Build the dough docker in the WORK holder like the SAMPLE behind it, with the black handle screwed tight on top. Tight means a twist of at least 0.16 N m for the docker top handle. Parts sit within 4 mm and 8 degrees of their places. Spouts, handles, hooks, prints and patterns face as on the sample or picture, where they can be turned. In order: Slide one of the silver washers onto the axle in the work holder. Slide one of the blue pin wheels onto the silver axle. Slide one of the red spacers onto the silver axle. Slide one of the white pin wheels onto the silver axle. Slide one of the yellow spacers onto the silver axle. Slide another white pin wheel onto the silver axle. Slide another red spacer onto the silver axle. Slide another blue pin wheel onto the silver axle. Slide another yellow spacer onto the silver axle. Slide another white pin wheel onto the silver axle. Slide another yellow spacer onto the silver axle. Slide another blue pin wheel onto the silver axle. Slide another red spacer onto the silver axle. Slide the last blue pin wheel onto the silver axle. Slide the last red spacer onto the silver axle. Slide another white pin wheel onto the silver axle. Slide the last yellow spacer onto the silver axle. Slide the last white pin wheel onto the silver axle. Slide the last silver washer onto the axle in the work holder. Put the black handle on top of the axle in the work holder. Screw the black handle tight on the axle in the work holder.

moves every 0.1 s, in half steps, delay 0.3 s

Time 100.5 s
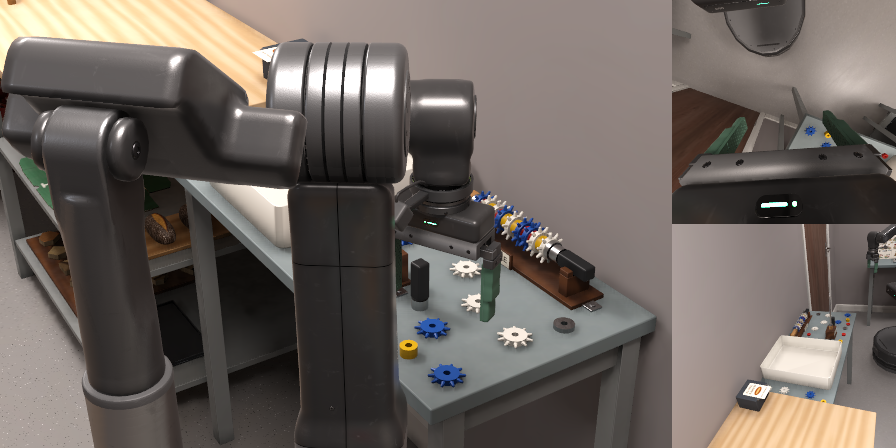C529 R518673503500600500416500555110e492577423

hold
B500501500
B502505499
B504510497
R499500502 B505515495
B507520494
B508525493
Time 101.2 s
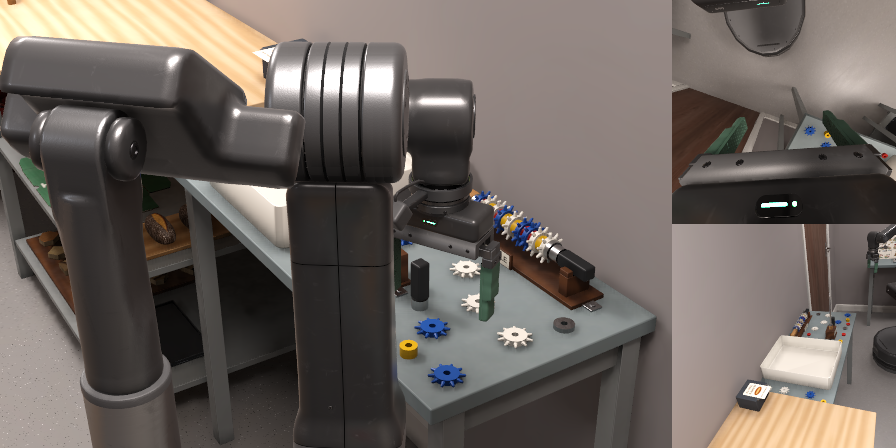C529 R518673505500600500417500555110e491577425

B510529491
B512533489
B513537488
B515541488
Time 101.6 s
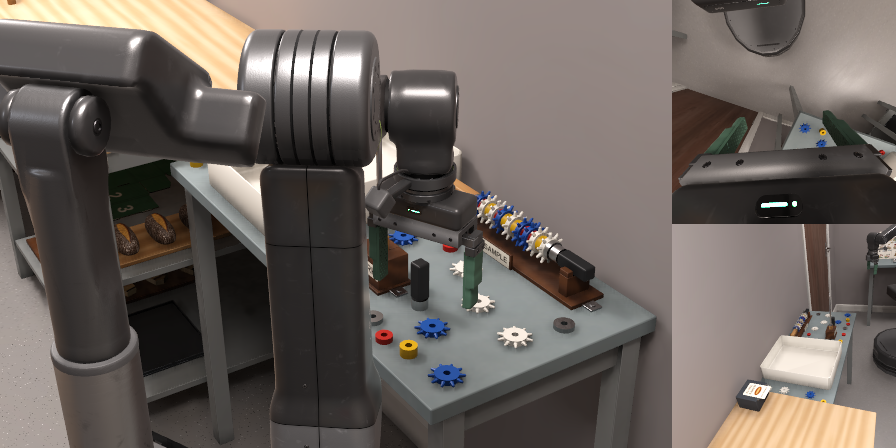C529 R513673513500600500418500557110e484577433

B516545487
B517549485
B519552484
B520555483
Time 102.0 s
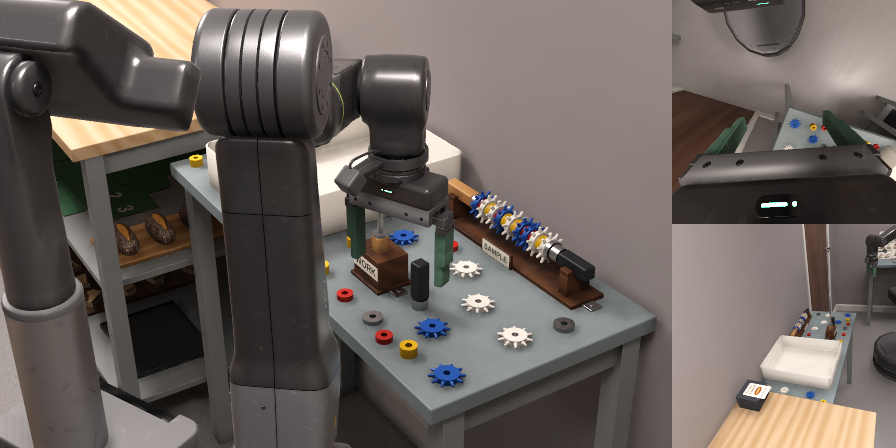C529 R506673527500600500420500560110e474577448

B521558482
B522561481
B523563481
B523564480
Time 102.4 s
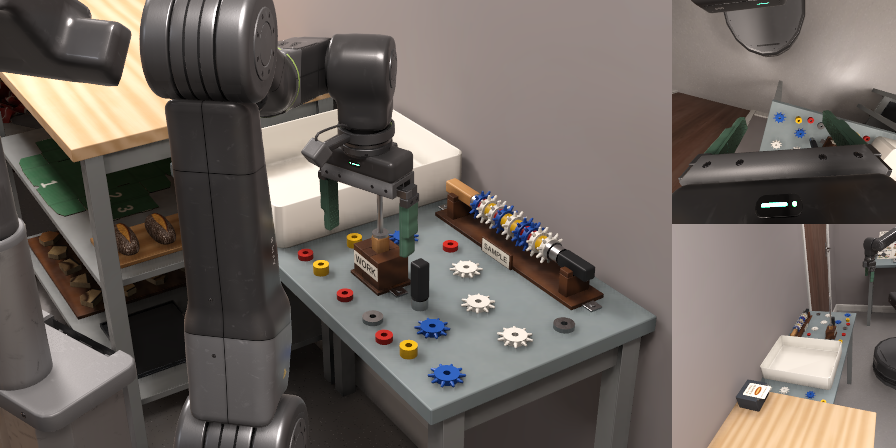C529 R497673546500600500424500564110e461577470

B523566480
B524567479
B525568479
B525569479
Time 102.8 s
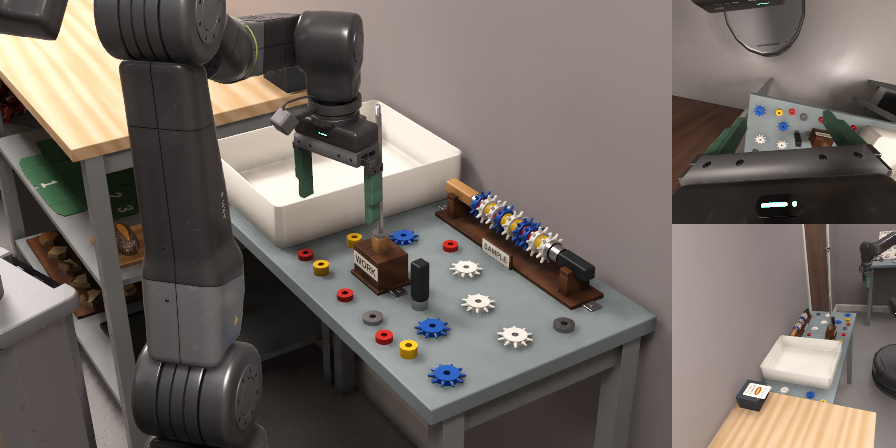C529 R488673570500600500428500569110e447577495

B525569479
B525568479
B525568479
B525568479
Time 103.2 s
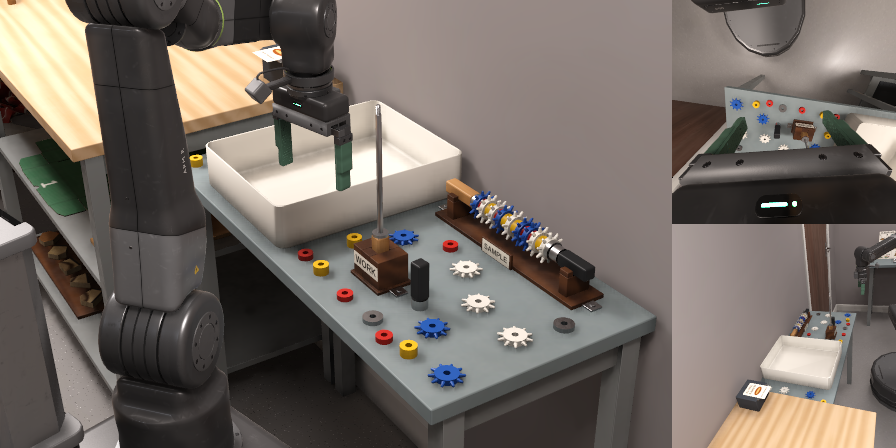C529 R479673596500600500432500574110e434577524

B524566480
B523564480
B523563481
B522561481
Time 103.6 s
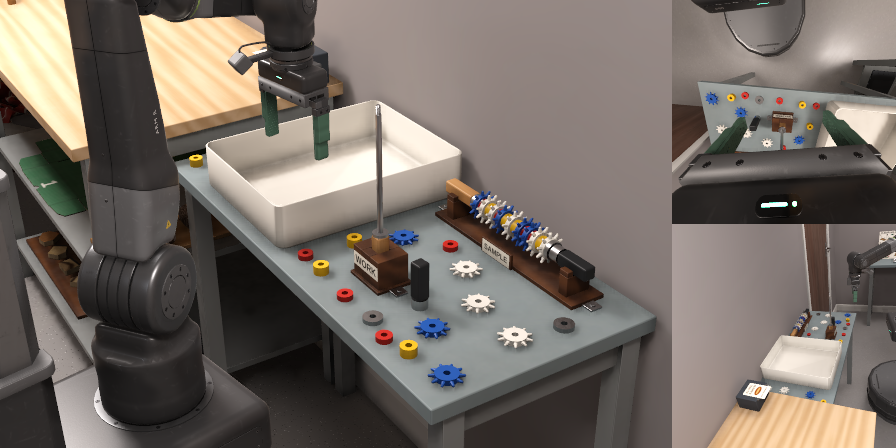C529 R473673622500600500437500578110e423577553

B521558482
B520556483
B519553484
B517549485
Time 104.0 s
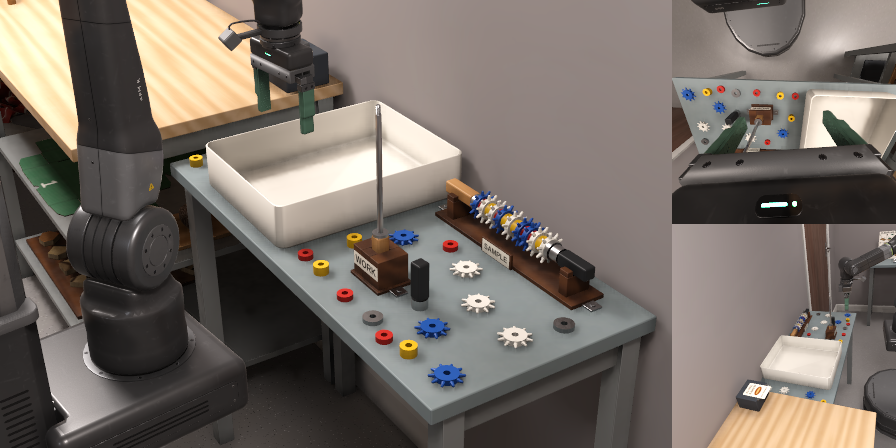C529 R469673645500600500442500581110e415577579

B516545486
B515542487
B513538488
B512534490
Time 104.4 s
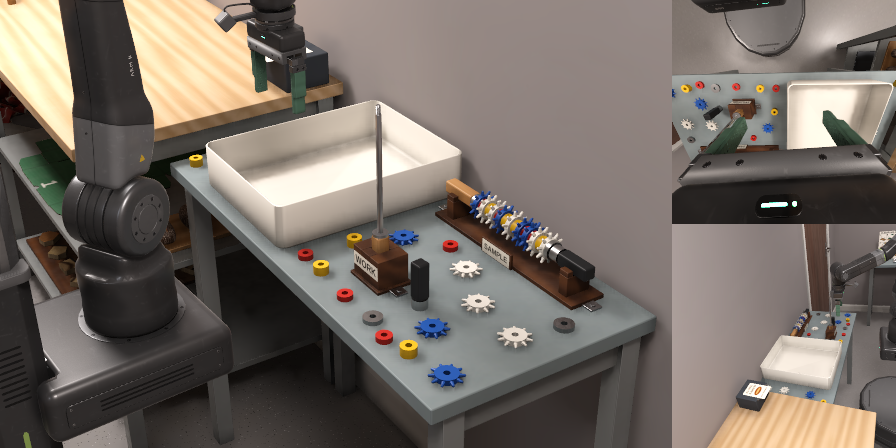C529 R466673666500600500446500584110e409577601

B510529491
B509525492
B507520494
B505516496
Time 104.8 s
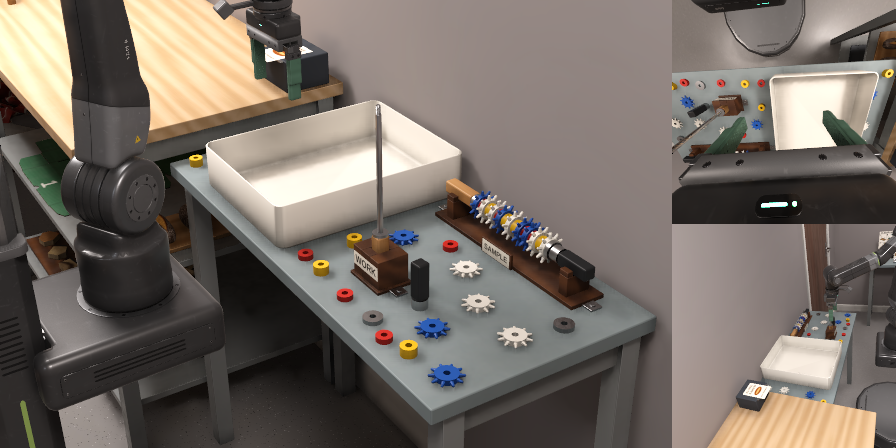C529 R465673678500600500448500586110e406577616

B504511497
B502506498
hold
hold
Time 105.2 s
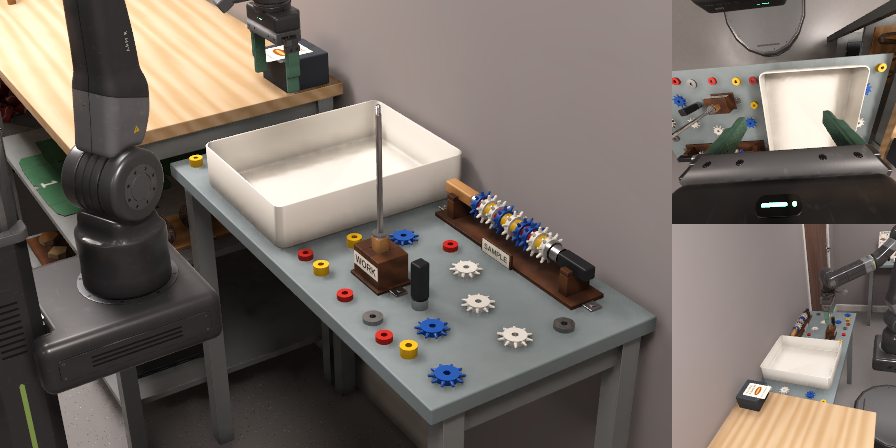C529 R464673685500600500450500586110e404577624

hold
hold
hold
R508506482499508502500
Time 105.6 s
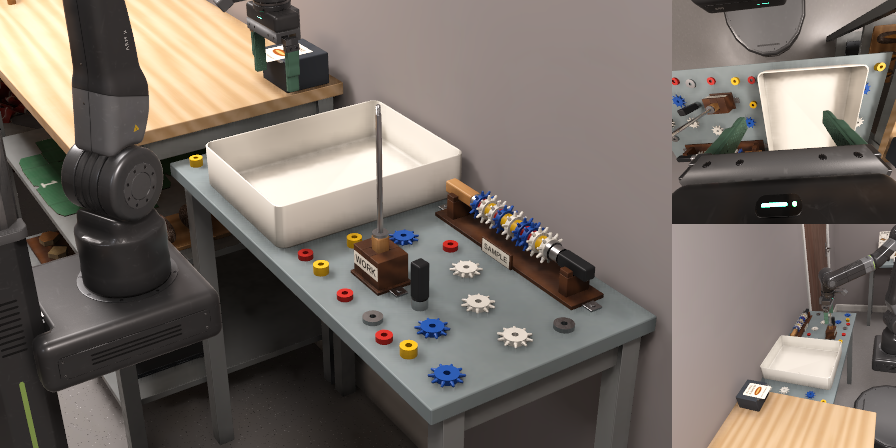C529 R464673684500600500450500586110e404577624

R515512459498518507500
R519520444497526511500
R518526434495532512500
R516532430495534512500
R513532429495534514460
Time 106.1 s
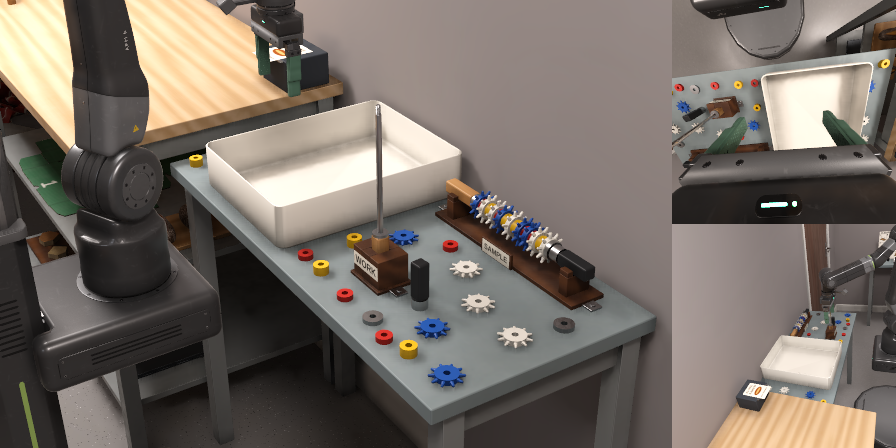C529 R466674679496600499458499591110e405577624

R511534427495534514460
R508536426497534513460
R508536426499534513500
R510536425499534513500
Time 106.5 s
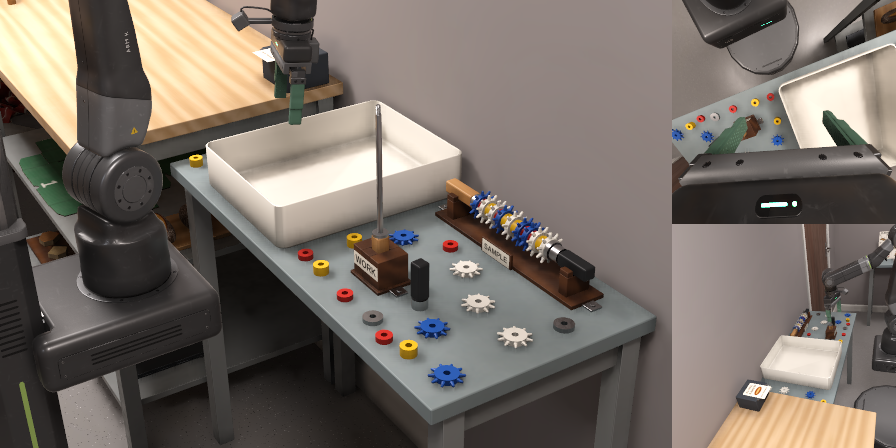C529 R470683661484599498486500599110e408578625

R511538427499534513461
R513540429499532513500
R517542430501532512500
R520544431503534512500
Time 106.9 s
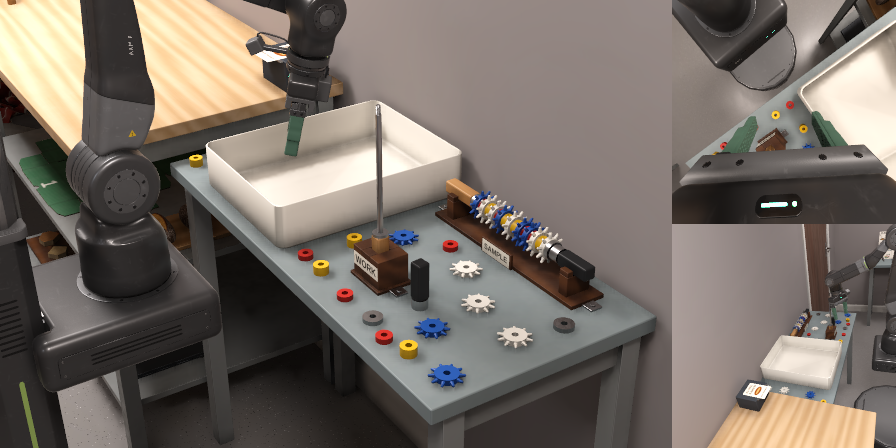C529 R472691645474597504513499599051e415578626

R523546436503534514500
R526548440503534514500
R530550445505532513500
R531550449507532513500
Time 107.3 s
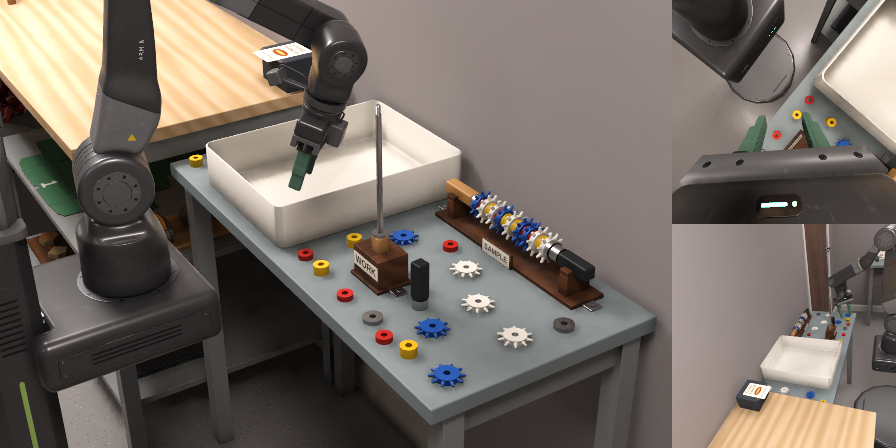C529 R475699631468594513535499594050e429581625

R535552452507532511500
R538556455507532511500
R538558462509534512500
R538560464511534512500
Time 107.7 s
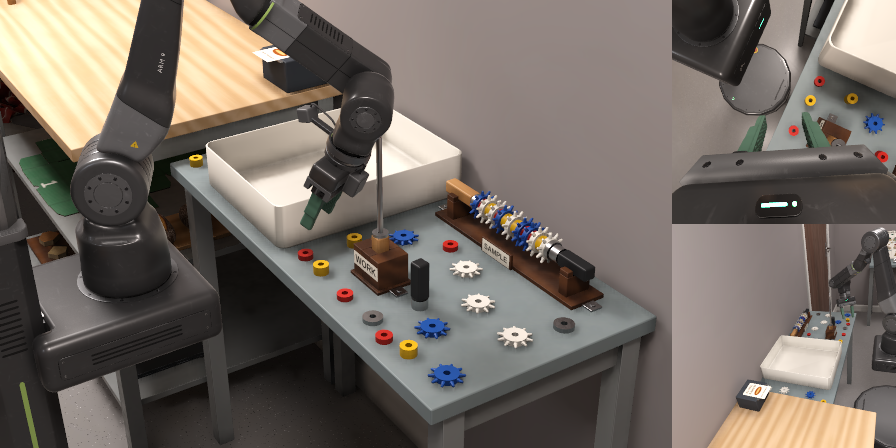C529 R482711619463589526557500582050e449588618

R541562467513532509500
R542564471513530509500
R538562478510528508500
R533554484510526506500
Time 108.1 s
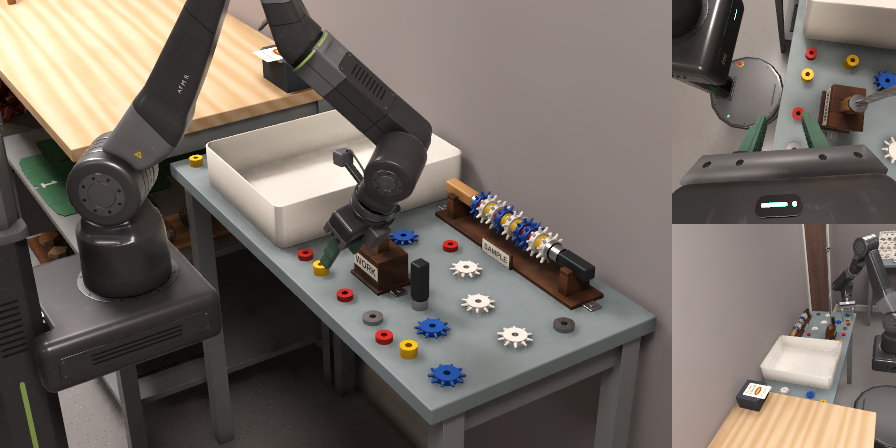C529 R492726609464582545578500562050e467600607

R524540490507518504500
R513528495505510503500
R506516499
R502508500500502500500
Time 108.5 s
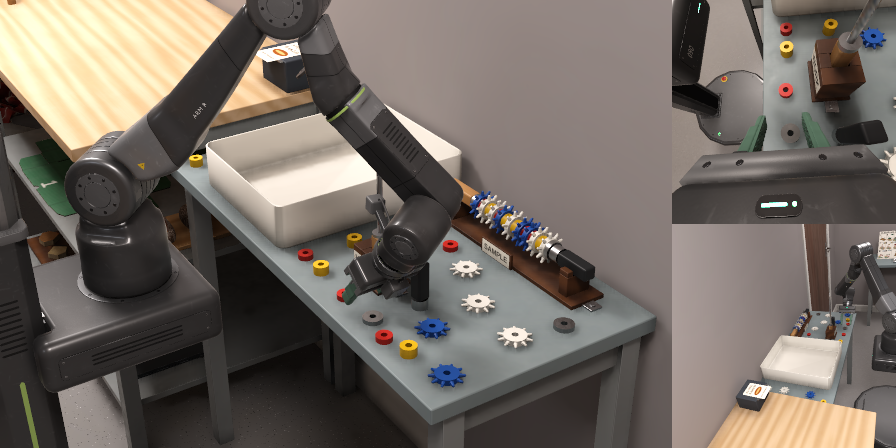C529 R499737605469576557588500548050e478612598

hold
hold
R498498500500500498500
hold
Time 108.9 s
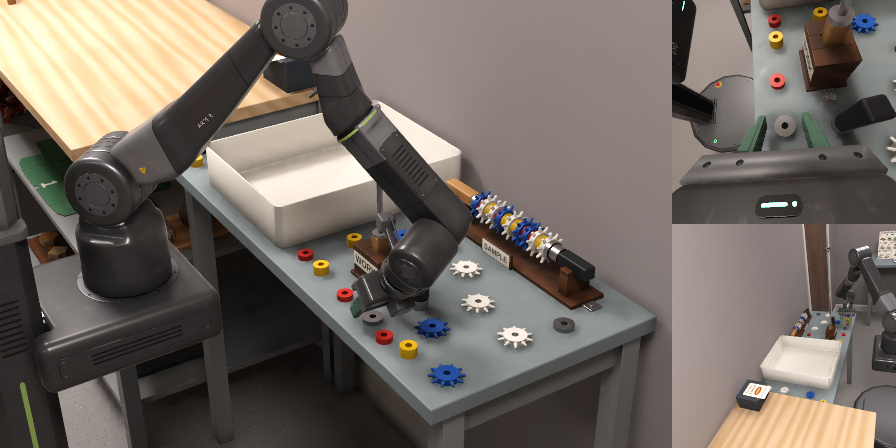C529 R501741605470575559589501545050e480615597

R496500501
R496508501
R496516501
R499516502
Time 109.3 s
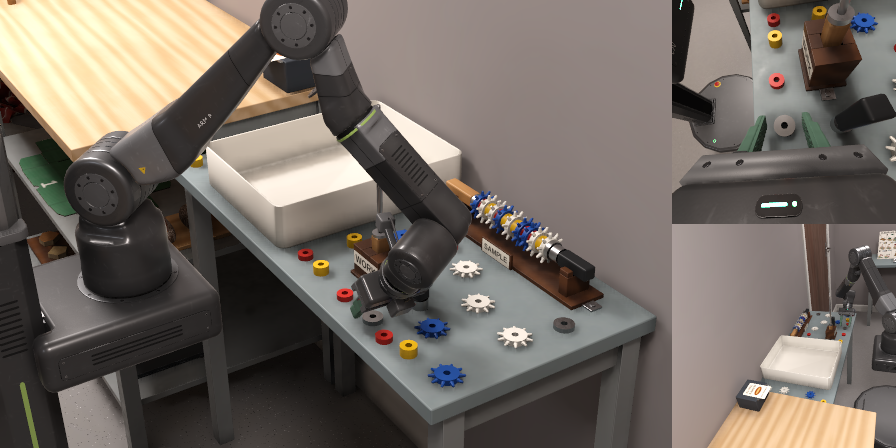C529 R501741605471575559589500545050e480615597

R499510502
hold
hold
R498498500500500500475
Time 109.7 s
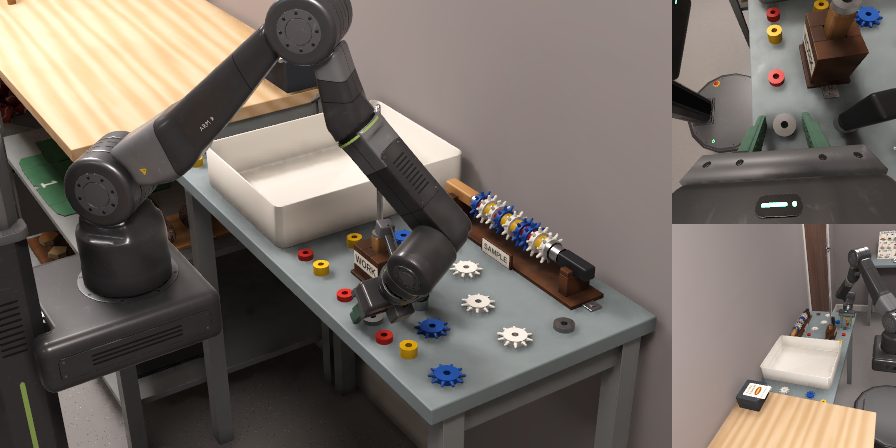C529 R501744605470575559589500545050e482617596

hold
hold
hold
hold
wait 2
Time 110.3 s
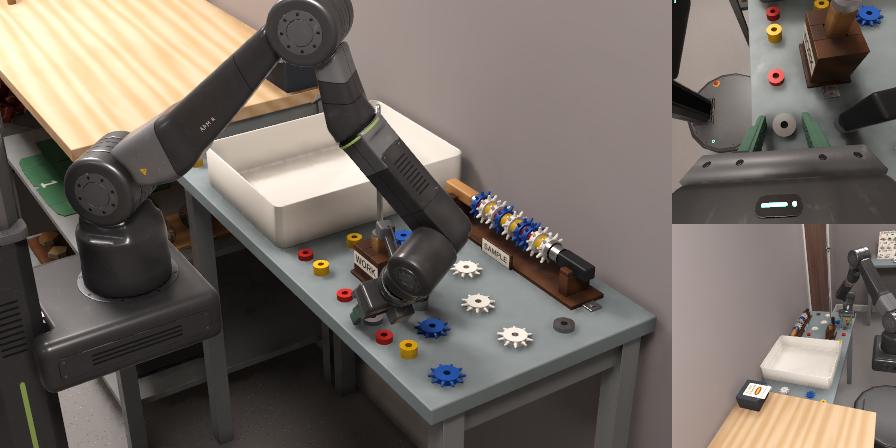C529 R501744605470575559589500545032e482617596

R498498500500500498493
R498498500500500498504
hold
hold
hold
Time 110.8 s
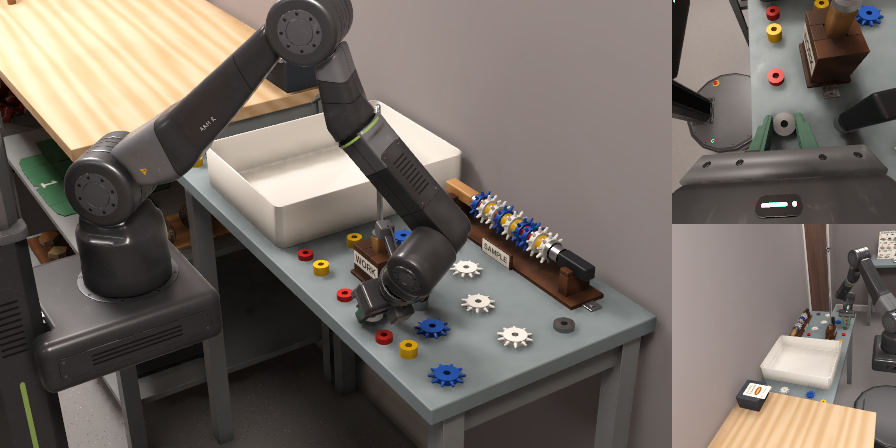C529 R501744605471576559589500545031e482617596

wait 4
R496498501
hold
hold
hold
R500472506500502500500
R501442512500504500500
R503418520500504500500
R507402527500504500500
R510396531502506500500
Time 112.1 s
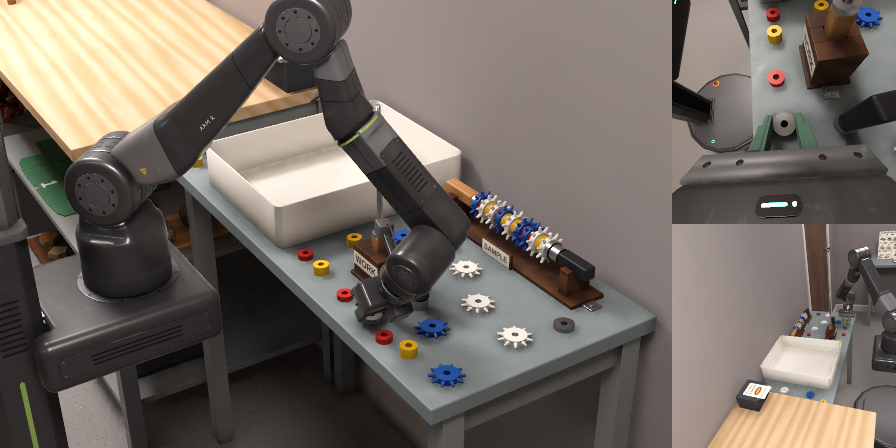C529 R501740606472576559590500544031e478612598

R510396531502506501500
R509396529500506502500
R510396531500506500500
R508396533502506500500
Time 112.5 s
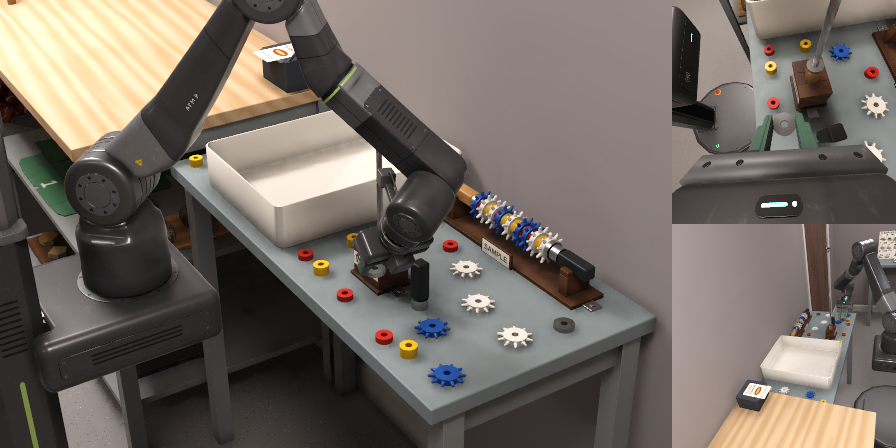C529 R503719612474576560592500540031e465599604

R508396531502506500500
R510398531500506500500
R510400531500506500500
R507408527502506500500
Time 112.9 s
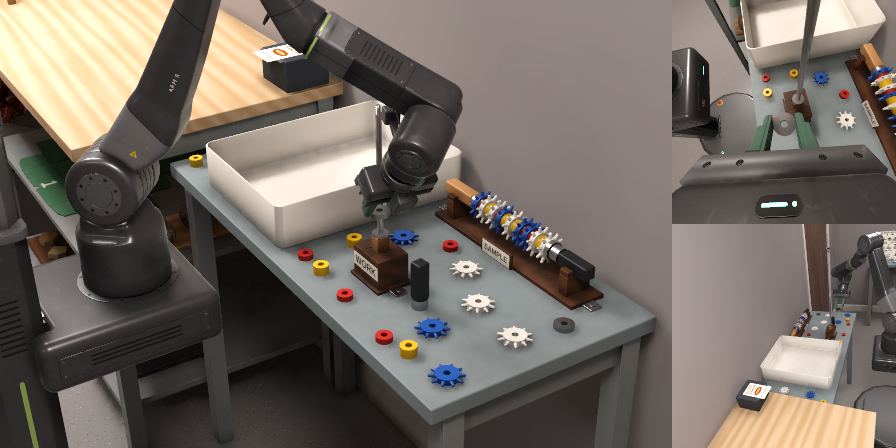C529 R506696618477576561593500536031e451590610

R506420523502506500500
R504442516
R500462510
R500480506
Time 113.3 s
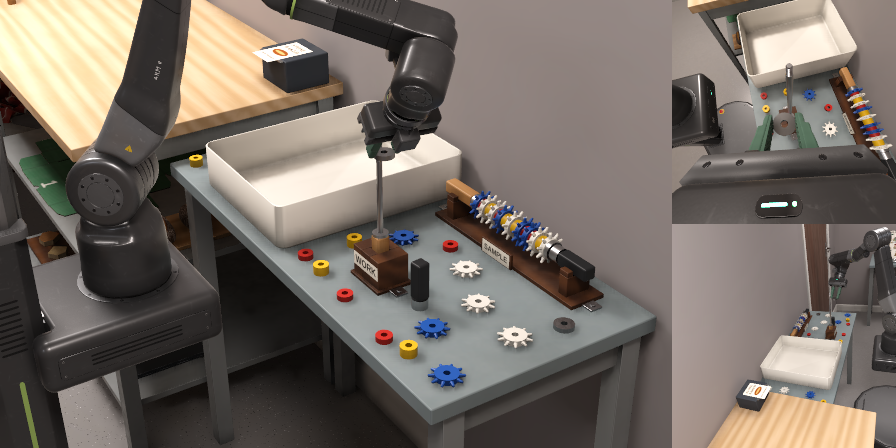C529 R508675624480576562595500531031e441585614

R499488502
hold
R498498500500502500500
hold
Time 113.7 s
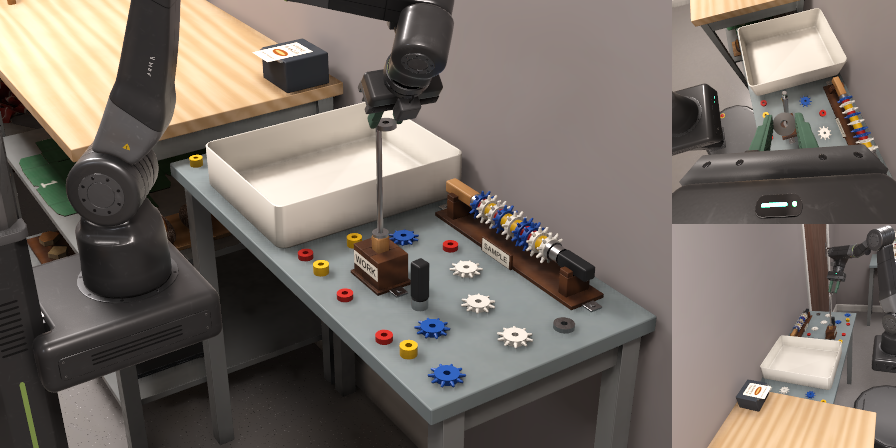C529 R509668626480575563595500531031e439584614

hold
hold
R497480505
R497460511
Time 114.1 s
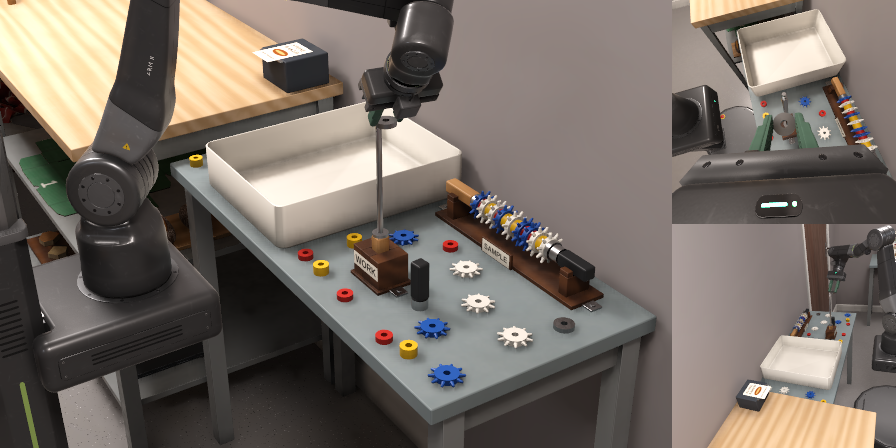C529 R509667626481575563595500530031e438584614

R492456525
R487464538
R488484542
R489504538
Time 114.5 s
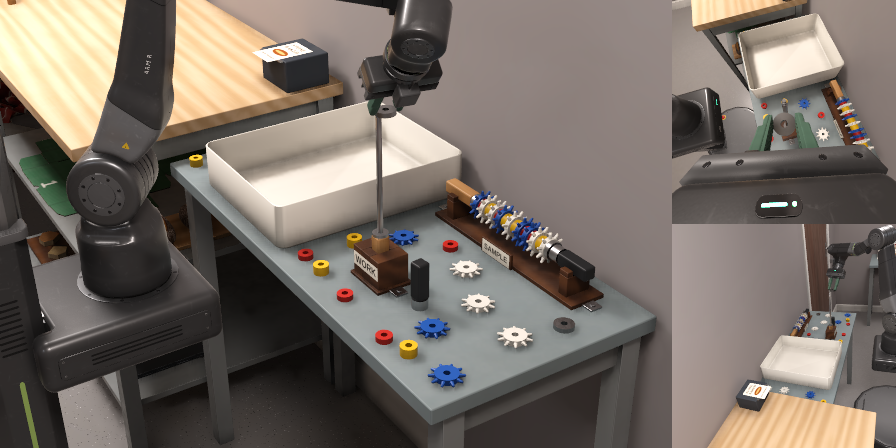C529 R508661629481575563595500530031e435583616

R492512525500498502500
R495512512
R499510504500500500500
R499506502
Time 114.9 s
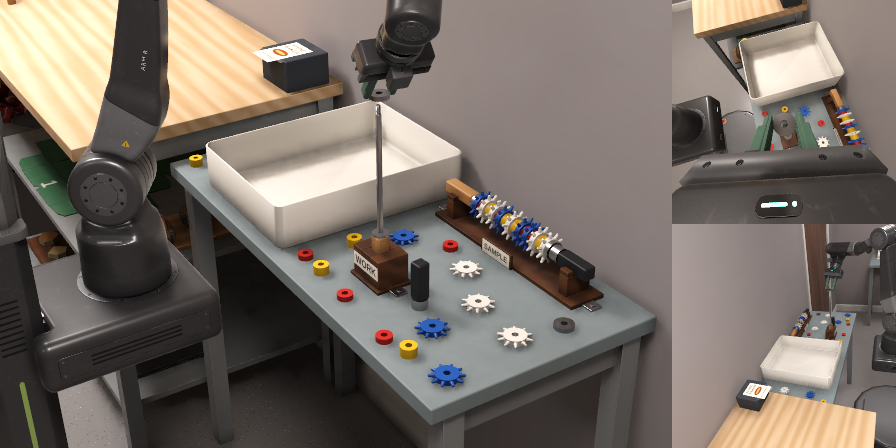C529 R506661637479575562595500531031e432582618

hold
hold
hold
R498500499
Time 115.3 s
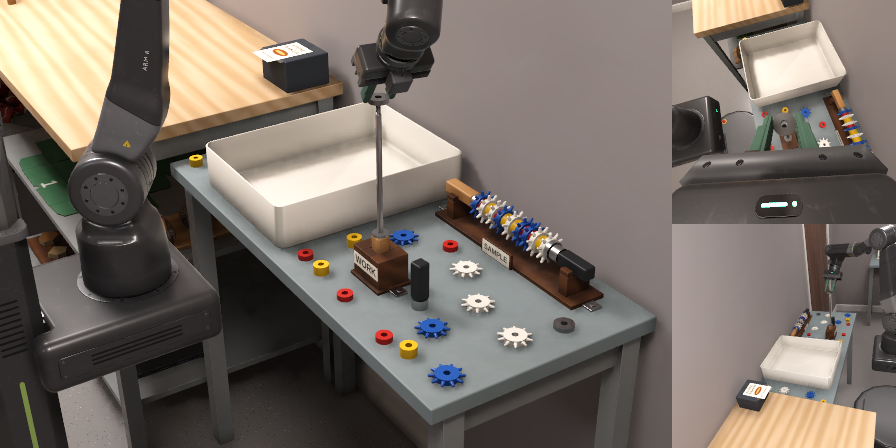C529 R506662637480575563595500530031e433582618

R498502499
R498506499
R498508499
R498510500
R498510500
R498510500
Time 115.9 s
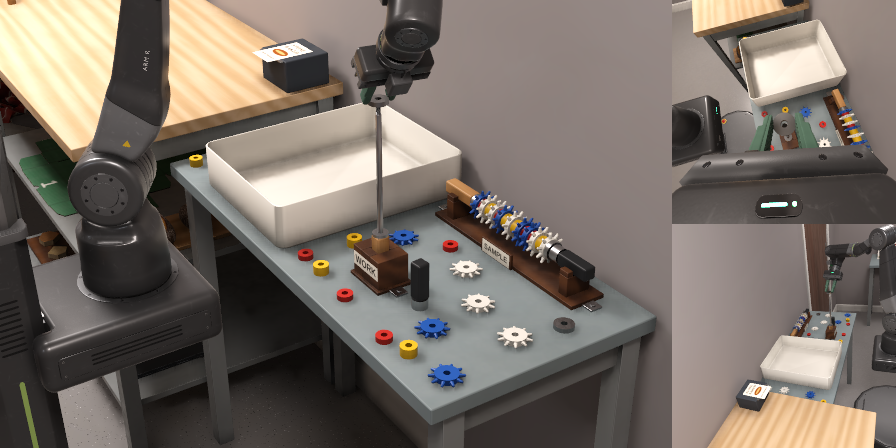C529 R506663637480575563595500531031e434582618

R498510500
R498510500
R498510500
R498508500
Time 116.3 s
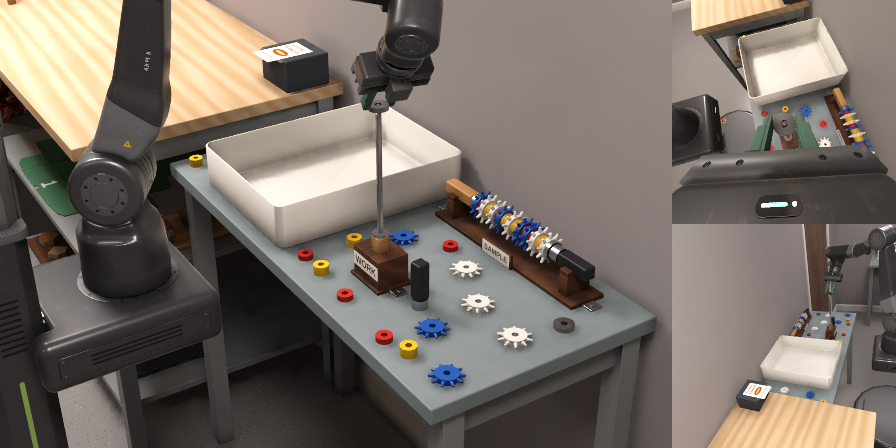C529 R506666637480575563595500530031e435582618

hold
hold
hold
R498524500
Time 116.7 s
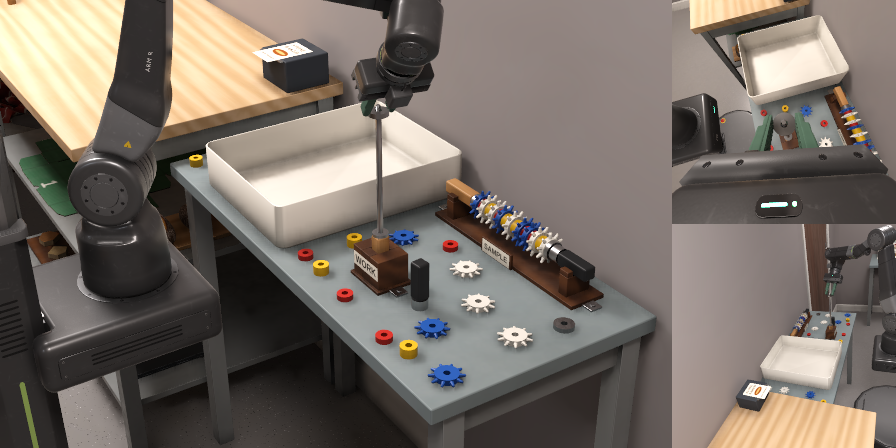C529 R506668637480575563595500531031e435583618

R498552500
R498578500
R498594500
R498600500
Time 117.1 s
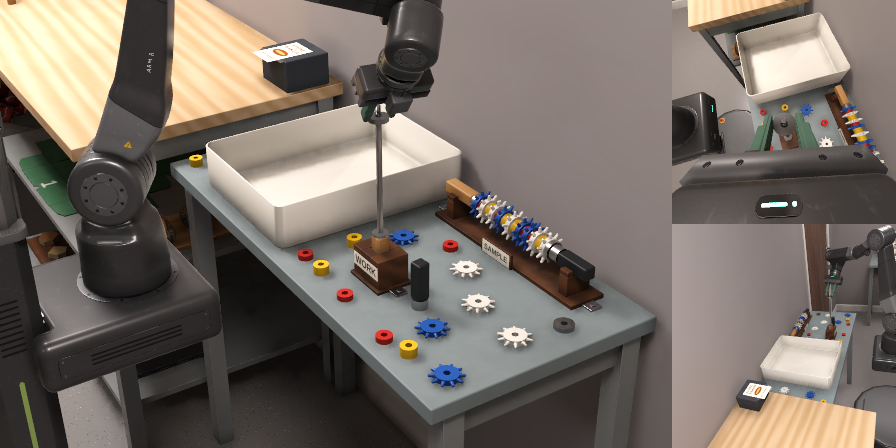C529 R506674637480575563595500531031e438584618

R498602500
R498602500
R498600499
R498590499
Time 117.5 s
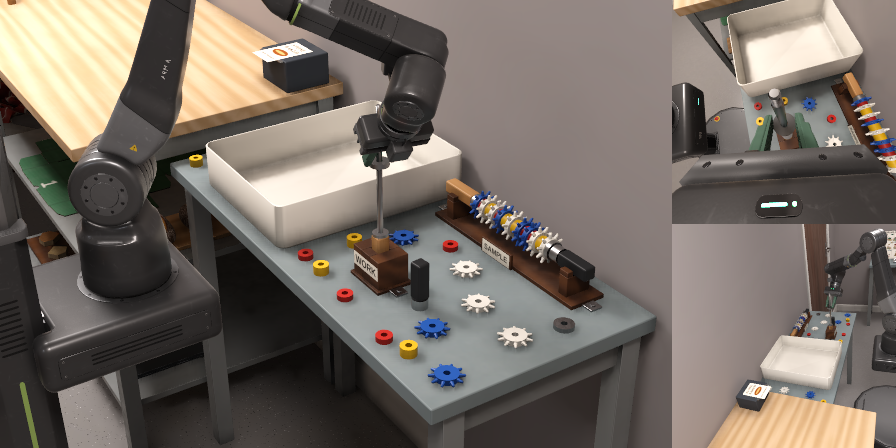C529 R506699637480575563595500531031e450589617

R498576500
R498552500
R498530500
R498516500
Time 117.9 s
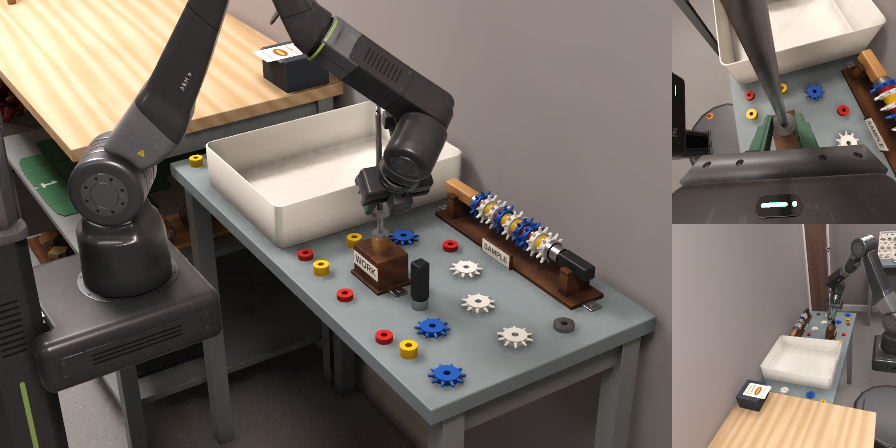C529 R506716637480575563595500531031e464597616

R496508501500500498517
hold
hold
R498498500
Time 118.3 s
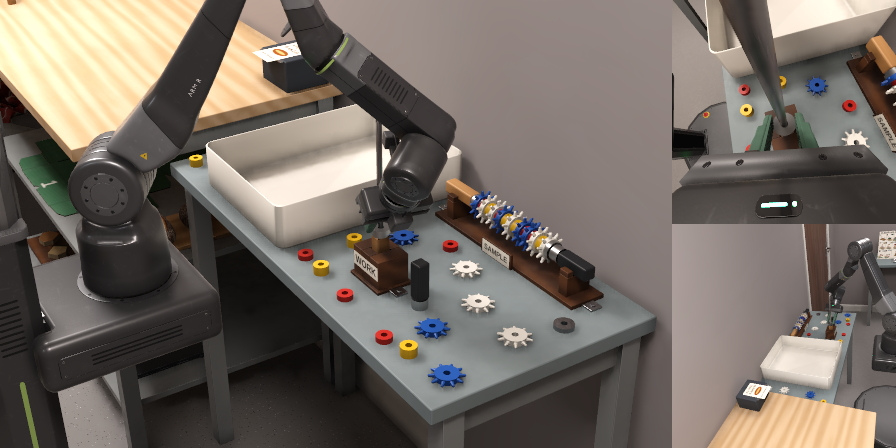C529 R506721637480575563595500530031e467599616

hold
hold
hold
hold
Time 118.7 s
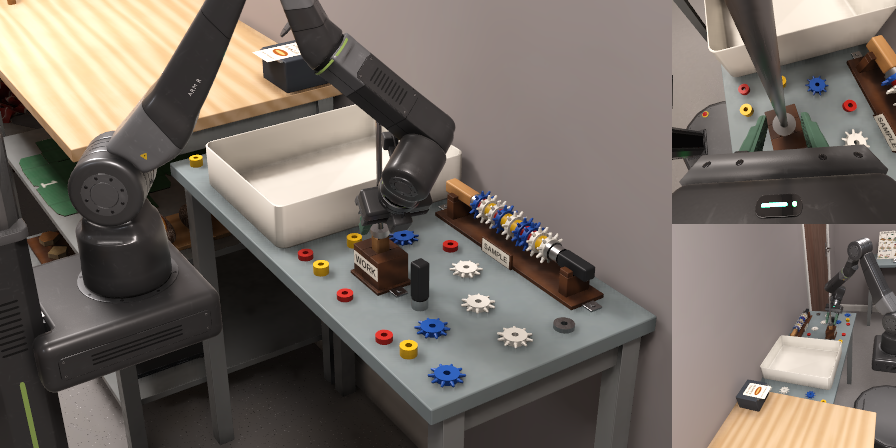C529 R506721637480575563595500530048e467599616

R509490479500502500524
R524484455500504500500
R539488433500506500500
R550498421500508500500
R553512415500508500500
R547526414500508500500
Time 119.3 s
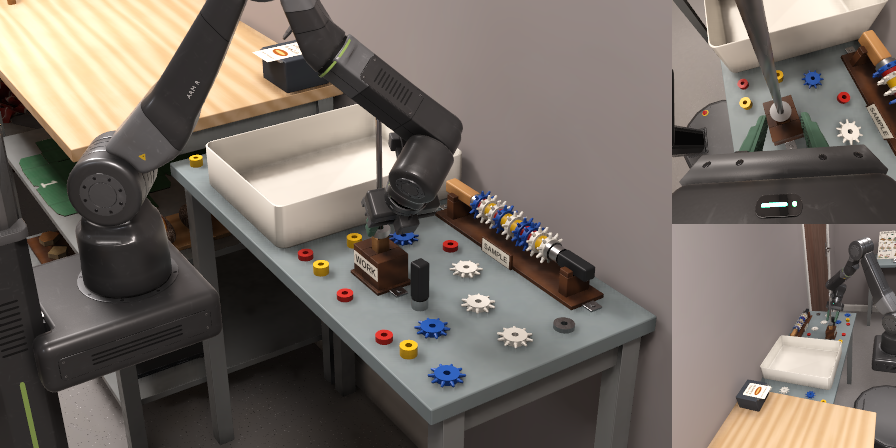C529 R511719628482575563596500528053e468600611

R535542417500508500500
R524556424498508499500
R515560436498508499500
R511554452500508500500
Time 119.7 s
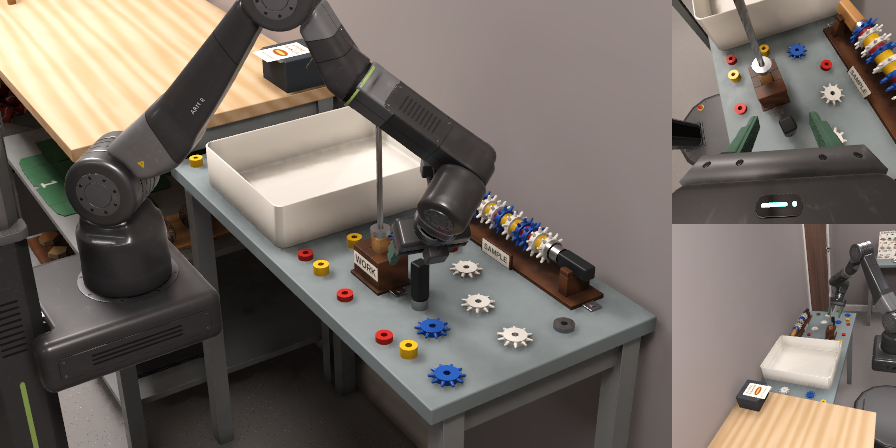C529 R522726606486575564598500521072e476609599

R505542470
R500528484
R498516492
R500508498
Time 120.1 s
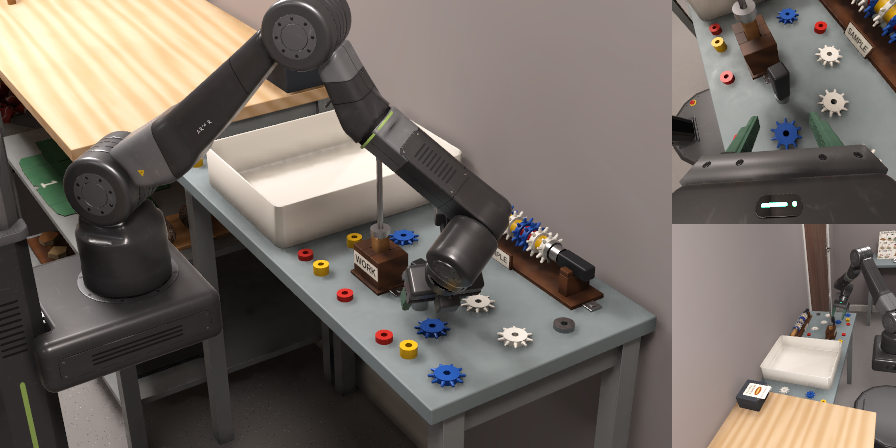C529 R525737597488575565599500517072e482619591

hold
hold
hold
R498510500
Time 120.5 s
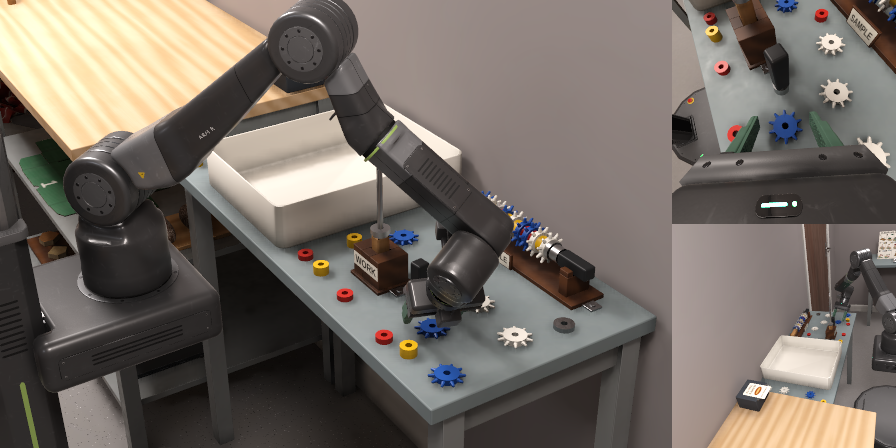C529 R525739596489575565599500517072e483621590

R499522502
R499520502
R498510500
R498504500
hold
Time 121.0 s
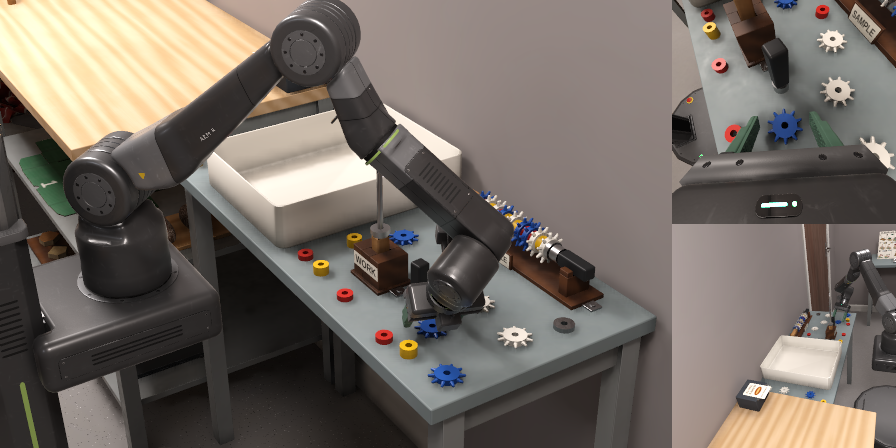C529 R525742596488575565599500517072e485623590

hold
R498498500500502500460
R498498500500502500460
R498498500500500500460
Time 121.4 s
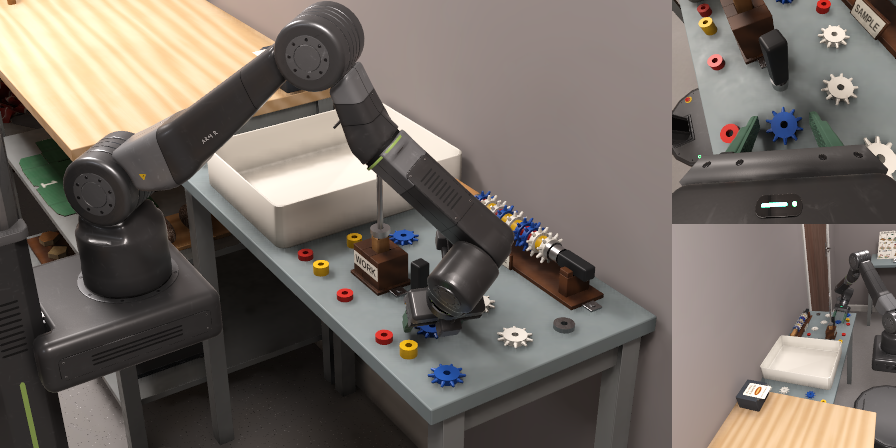C529 R525744596489575565599500517072e485623589

hold
R498498500500500498472
hold
R498500500500500500500
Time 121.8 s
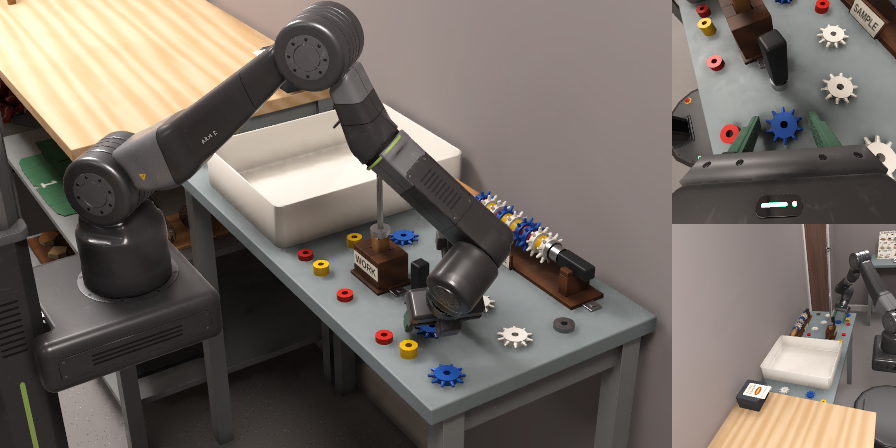C529 R525743597489575565599500516038e485623589

hold
R498500500500500500492
hold
R498500500500500500504
